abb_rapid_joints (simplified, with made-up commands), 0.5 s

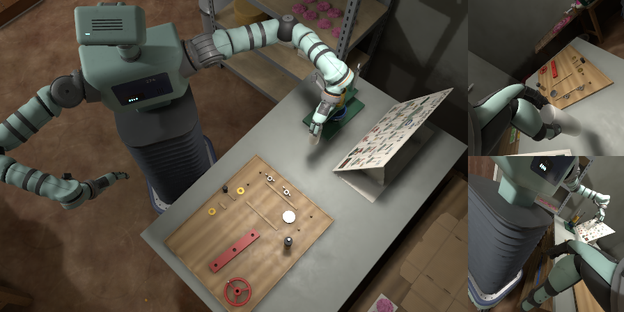R joints 60 80 -65 121 148 -77 -38, 311 -199 177, -27 0 -96, -25 97 7, 81, tips 13 -10 103, 18 89 104, 3 90 105. L joints -21 83 35 91 142 -89 -27, 359 536 248, 0 -1 -100, -73 68 -1, 32, tips 13 -16 104, 18 -61 105, 3 -61 105. Torso joints 249. Base. Camera 976 129 1447, -44 8 -89, 28 96 -6
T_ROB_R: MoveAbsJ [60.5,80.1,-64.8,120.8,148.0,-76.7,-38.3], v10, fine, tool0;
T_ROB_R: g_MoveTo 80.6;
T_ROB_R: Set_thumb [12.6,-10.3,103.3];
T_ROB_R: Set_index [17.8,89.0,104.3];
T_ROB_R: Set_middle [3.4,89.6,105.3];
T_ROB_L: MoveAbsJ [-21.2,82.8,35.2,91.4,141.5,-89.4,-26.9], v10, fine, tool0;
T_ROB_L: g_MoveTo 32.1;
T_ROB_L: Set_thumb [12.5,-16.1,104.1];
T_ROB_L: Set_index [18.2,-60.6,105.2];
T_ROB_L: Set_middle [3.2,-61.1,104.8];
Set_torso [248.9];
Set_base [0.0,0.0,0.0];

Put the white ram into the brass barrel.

T_ROB_L: MoveAbsJ [-26.7,82.8,46.7,70.8,147.5,-103.8,-29.8], v300, fine, tool0;
T_ROB_L: g_MoveTo 17.2;
T_ROB_L: Set_thumb [13.7,-33.5,99.7];
T_ROB_L: Set_index [17.6,-49.0,102.3];
T_ROB_L: Set_middle [3.4,-54.6,103.0];
Set_base [-0.1,0.0,0.0];
